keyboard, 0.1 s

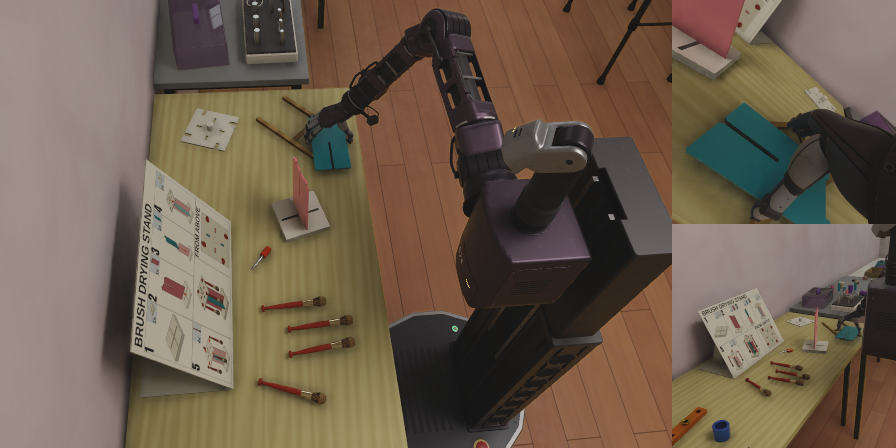R 47 1212 1030, -3 100 -7, -99 -4 -12, 81, tips 13 -18 99, 18 96 101, 3 97 101, -10 97 98, -24 95 81. Base. Camera 1240, 4 84 53, 100 -5 0

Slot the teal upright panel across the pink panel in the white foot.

> f2
